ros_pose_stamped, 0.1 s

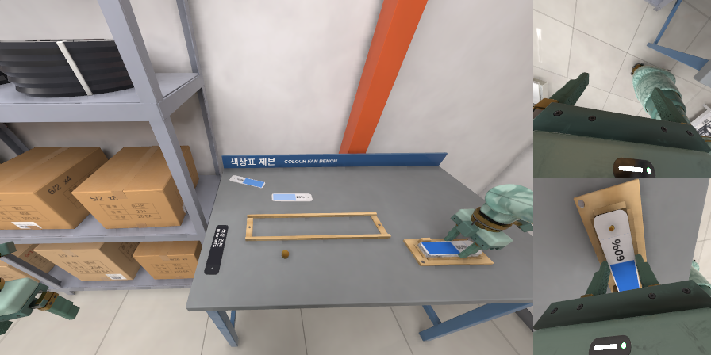R 319 -683 39, 0 0 -100, -99 17 0, 45. L 328 418 127, 0 0 -100, 0 -100 0, 110. Base. Head -11 39. Camera 140 -17 576, 76 -15 -63, -20 -98 0
right_pose: {position: {x: 0.3187, y: -0.6835, z: 0.0385}, orientation: {x: 0.644, y: -0.765, z: -0.001, w: 0.002}}
right_gripper: {position: 0.0451}
left_pose: {position: {x: 0.3276, y: 0.4175, z: 0.1269}, orientation: {x: -1.000, y: 0.000, z: 0.000, w: 0.000}}
left_gripper: {position: 0.1100}
base: {forward: 0.0000, left: 0.0000, turn_left: 0.000}
head: {pan: -0.200, tilt: 0.681}

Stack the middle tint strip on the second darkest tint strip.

right_pose: {position: {x: 0.3190, y: -0.6836, z: 0.0341}, orientation: {x: 0.641, y: -0.767, z: -0.001, w: 0.002}}
right_gripper: {position: 0.0370}
left_pose: {position: {x: 0.3276, y: 0.4178, z: 0.1268}, orientation: {x: -1.000, y: 0.000, z: 0.000, w: 0.000}}
base: {forward: 0.0000, left: 0.0002, turn_left: 0.000}
